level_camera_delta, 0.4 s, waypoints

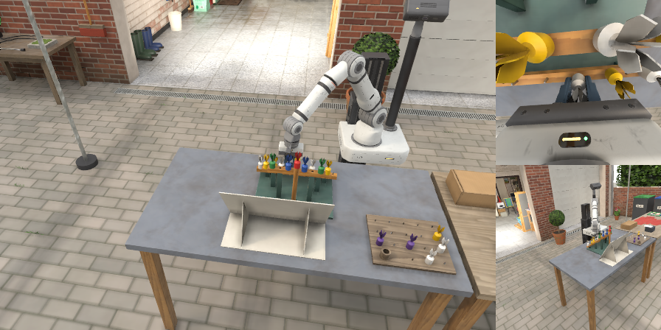R 191 1028 1295, 0 100 1, -99 0 17, 25. Base. Camera 1126, -1 62 78, 100 1 0

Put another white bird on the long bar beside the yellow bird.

R500514500499500500492 B500500500
